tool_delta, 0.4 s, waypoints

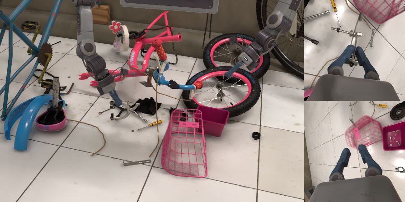R 296 612 1116, -70 68 -21, 19 46 87, 20. L -124 778 1165, 48 86 -19, 4 -24 -97, 2. Base. Camera 952, 1 55 83, 100 -2 0

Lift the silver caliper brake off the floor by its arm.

R499500500500500551500 L539587483514510546498 B500500500
